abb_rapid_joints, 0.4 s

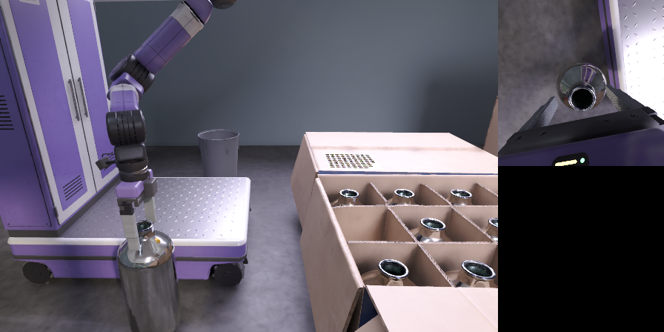R joints -10 -50 75 94 49 -81 -68, 133 -399 319, 0 0 -100, 0 100 0, 110. Torso joints 93. Camera 423 -1054 739, -4 93 -36, 100 3 -1
MoveAbsJ [-9.6,-50.1,74.8,93.7,48.7,-81.0,-67.8], vmax, fine, tool0;
g_MoveTo 109.6;
Set_torso [92.7];

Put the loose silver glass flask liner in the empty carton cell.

MoveAbsJ [-9.1,-50.0,74.6,93.9,48.6,-80.7,-67.9], vmax, fine, tool0;
g_MoveTo 68.8;
